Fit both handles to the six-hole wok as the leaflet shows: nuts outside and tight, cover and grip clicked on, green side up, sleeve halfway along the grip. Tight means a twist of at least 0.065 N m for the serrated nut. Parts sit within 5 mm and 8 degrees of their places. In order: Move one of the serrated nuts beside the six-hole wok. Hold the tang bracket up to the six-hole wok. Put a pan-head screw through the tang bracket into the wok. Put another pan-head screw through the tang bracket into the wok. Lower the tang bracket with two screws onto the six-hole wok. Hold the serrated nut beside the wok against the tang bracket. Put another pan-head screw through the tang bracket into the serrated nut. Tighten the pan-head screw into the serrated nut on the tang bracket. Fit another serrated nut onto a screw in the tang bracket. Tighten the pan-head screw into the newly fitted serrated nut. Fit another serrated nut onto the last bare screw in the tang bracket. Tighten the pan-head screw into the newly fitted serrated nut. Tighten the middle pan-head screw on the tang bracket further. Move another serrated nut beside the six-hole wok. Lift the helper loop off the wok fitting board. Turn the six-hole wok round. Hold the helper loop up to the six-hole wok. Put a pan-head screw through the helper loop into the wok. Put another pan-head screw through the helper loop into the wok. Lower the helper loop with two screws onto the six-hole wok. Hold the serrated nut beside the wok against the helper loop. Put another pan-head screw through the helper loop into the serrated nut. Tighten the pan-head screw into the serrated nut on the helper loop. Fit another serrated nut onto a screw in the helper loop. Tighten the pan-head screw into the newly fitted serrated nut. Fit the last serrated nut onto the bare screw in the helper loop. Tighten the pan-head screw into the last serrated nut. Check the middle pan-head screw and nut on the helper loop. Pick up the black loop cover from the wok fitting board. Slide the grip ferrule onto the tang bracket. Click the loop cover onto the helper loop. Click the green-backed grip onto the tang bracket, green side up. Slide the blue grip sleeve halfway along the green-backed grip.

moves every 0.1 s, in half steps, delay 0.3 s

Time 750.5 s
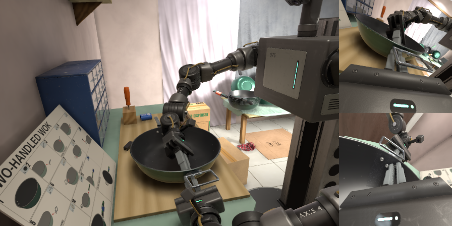C521 R509597379522529407436433464008e520551498 L509599377483499599596477517007e587563320

R500498500526532393500
R500498500526532395500
R500498500526532393500
R502498499526534395500
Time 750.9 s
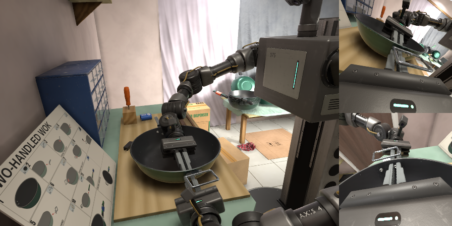C521 R509597379522529407403503478007e521557500 L509599377483499599596477516007e587564320

R502498499526532395500
R502498499526532395500
R501498497526532393500
R500498500526532395500
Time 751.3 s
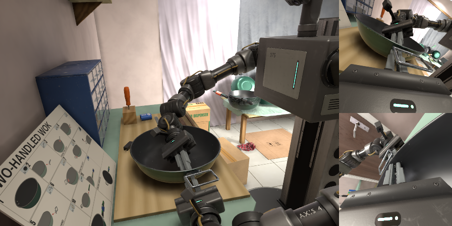C521 R509597379522529407430571506007e523564500 L509599377483499599596477516007e587564320

R500498500519526418500
R502498499509514458500
hold
R502498499499500498500
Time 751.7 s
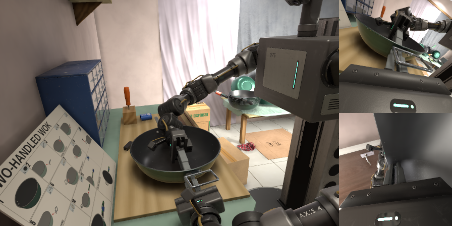C521 R509597379523529407499596530007e526569498 L509599377483499599596477516007e587563320

hold
R500498500500498500510
R500498500498498501505
hold
hold
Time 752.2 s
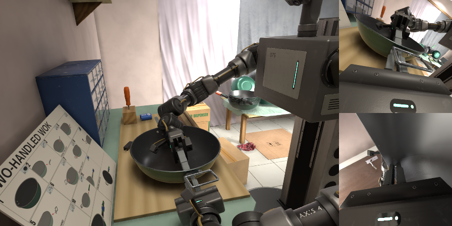C521 R509597379522529407511594531007e527571497 L509599377483499599596477516007e587563320

hold
R500500504
R499498507499498507500
R499498507490488540500
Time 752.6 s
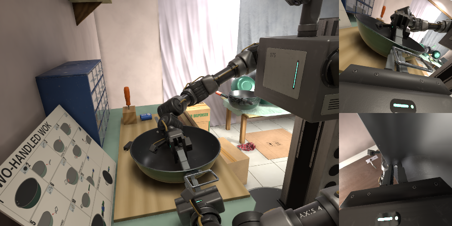C521 R509597379523528407510595531012e527570497 L509599377483499599596477516007e587563320

R497498503480476580500
R498500501474470600500
R500500500474468605500
R501500502472468606500
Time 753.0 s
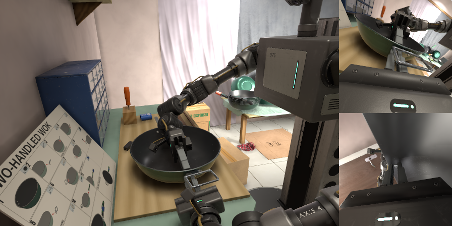C521 R509597380523528407499596529012e526570498 L509599377483499599596477516007e587563320

R501498502473468607500
R501500502472468606500
R498498501474468605500
R500502500472468606500
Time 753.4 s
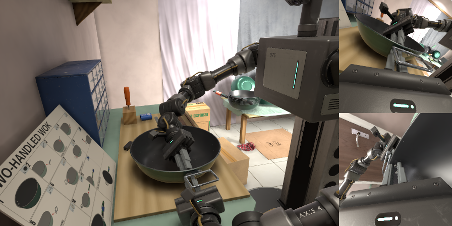C521 R508596380523528407431572505012e524564500 L509599377483499599596477516007e587563320

R500500500472468606500
R502500499474468605500
R500500500474468605500
R500500500473468607500
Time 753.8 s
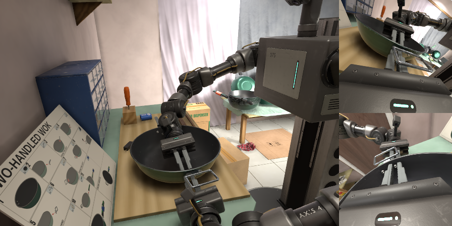C521 R508596380522528407403504478012e521558501 L509599377483499599596477516007e587563320

R498500501472468606500
R500498500472468606500
R502500499475470598500e501466482
R503500497484480565500
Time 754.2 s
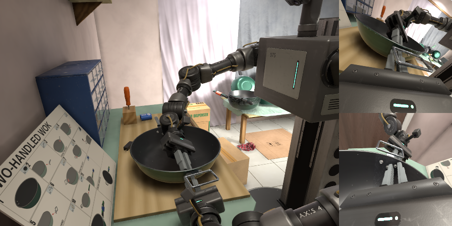C521 R509597380522528407427442465012e520552499 L509599377483499599596477516007e587563320

R502502495
R502502495
R502502495500500500500
hold
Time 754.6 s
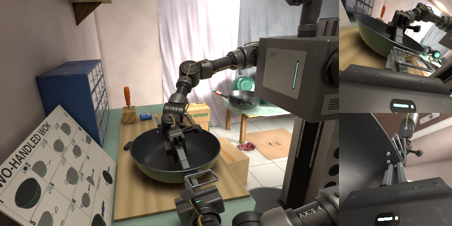C521 R509596380522528407494405470012e520547496 L509599377483499599596477516007e587563320

hold
hold
R500500500499500498488
hold
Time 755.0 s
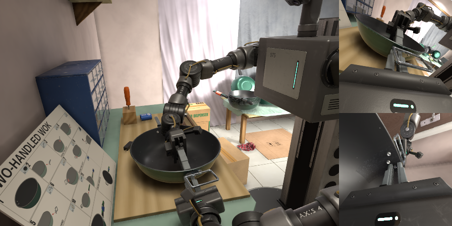C521 R509597379523528407497405470012e520547495 L509599377483499599596477516007e587563320

hold
R499498498
hold
hold
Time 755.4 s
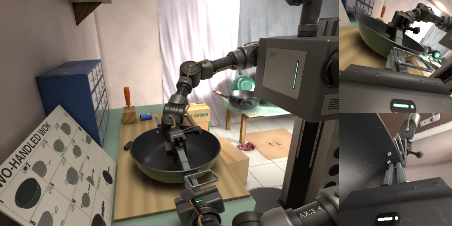C521 R509597379523528407496405470008e520547495 L509599377483499599596477517007e587563320

R499498498505508478500
R499498498516520440500
R499498498525530407500
R499498498528532394500
R500498500527534393500
